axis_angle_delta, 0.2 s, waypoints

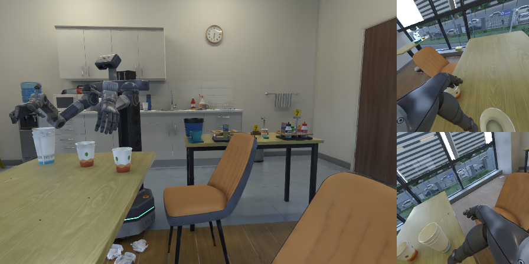R 683 83 963, 15 84 -52, 98 -18 -1, 96, tips 15 -12 123, 21 106 124, 4 106 125, -13 107 122, -28 104 102. L 667 575 914, 34 -12 -93, -44 -89 -4, 96, tips 15 12 123, 21 -104 125, 4 -106 125, -12 -107 121, -28 -104 102. Base. Camera 1344 1377 1022, -89 -44 -13, -44 90 -1

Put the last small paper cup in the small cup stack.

right position: 0.0 0.0 0.0
left position: -0.6 3.8 -0.1; rotation: -0.21 -0.62 0.76 9.2; thumb: 0.0 0.0 0.0; index: 0.0 -0.2 -0.1; middle: 0.0 0.0 0.0; ring: 0.0 0.0 0.0; little: 0.0 0.0 0.0
base: 0.0 0.0 0.0
